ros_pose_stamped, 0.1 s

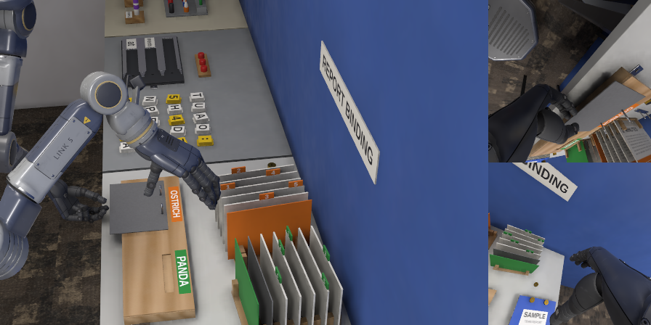R 539 -204 1318, 0 0 -100, 100 0 0, 96, tips 15 -12 123, 21 106 124, 4 106 125, -13 107 122, -28 104 102. L 222 238 908, 100 -8 0, 1 8 100, 12, tips 15 -33 125, 24 -60 126, 7 -61 125, -10 -40 66, -22 -40 59. Base. Camera 779 -1235 2135, -10 81 -58, 99 12 0
right_pose: {position: {x: 0.5389, y: -0.2037, z: 1.3180}, orientation: {x: -0.707, y: -0.707, z: 0.001, w: 0.001}}
right_gripper: {position: 0.0960}
right_thumb: {thumb_x: 0.0149, thumb_y: -0.0120, thumb_z: 0.1231}
right_index: {index_x: 0.0211, index_y: 0.1056, index_z: 0.1242}
right_middle: {middle_x: 0.0039, middle_y: 0.1063, middle_z: 0.1253}
right_ring: {ring_x: -0.0126, ring_y: 0.1067, ring_z: 0.1216}
right_little: {little_x: -0.0282, little_y: 0.1044, little_z: 0.1022}
left_pose: {position: {x: 0.2218, y: 0.2384, z: 0.9080}, orientation: {x: 0.500, y: 0.500, z: 0.458, w: 0.539}}
left_gripper: {position: 0.0125}
left_thumb: {thumb_x: 0.0155, thumb_y: -0.0332, thumb_z: 0.1247}
left_index: {index_x: 0.0236, index_y: -0.0601, index_z: 0.1258}
left_middle: {middle_x: 0.0067, middle_y: -0.0612, middle_z: 0.1250}
left_ring: {ring_x: -0.0097, ring_y: -0.0404, ring_z: 0.0658}
left_little: {little_x: -0.0219, little_y: -0.0397, little_z: 0.0590}
base: {forward: 0.0000, left: 0.0000, turn_left: 0.000}

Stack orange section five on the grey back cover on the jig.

right_pose: {position: {x: 0.5387, y: -0.2038, z: 1.3181}, orientation: {x: -0.707, y: -0.707, z: 0.001, w: 0.001}}
left_pose: {position: {x: 0.2011, y: 0.2335, z: 0.9079}, orientation: {x: 0.504, y: 0.495, z: 0.458, w: 0.540}}
left_gripper: {position: 0.0118}
left_thumb: {thumb_x: 0.0156, thumb_y: -0.0331, thumb_z: 0.1246}
left_index: {index_x: 0.0235, index_y: -0.0596, index_z: 0.1257}
left_middle: {middle_x: 0.0067, middle_y: -0.0602, middle_z: 0.1260}
left_ring: {ring_x: -0.0097, ring_y: -0.0402, ring_z: 0.0655}
left_little: {little_x: -0.0208, little_y: -0.0387, little_z: 0.0598}
